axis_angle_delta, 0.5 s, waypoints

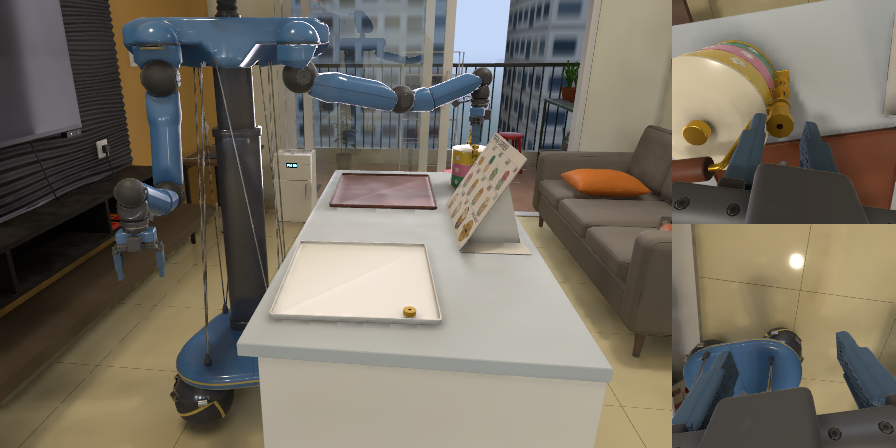R 452 -272 787, 5 0 -100, 0 -100 0, 94. L 9 879 1024, 0 0 -100, 80 -60 0, 34. Base. Camera 1753 32 1361, -93 16 -34, 18 98 -1

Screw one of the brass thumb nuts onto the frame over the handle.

right position: 0.0 0.0 0.0
left position: 0.0 0.0 0.0; rotation: 0.00 0.00 1.00 59.7
base: 0.0 0.0 0.0
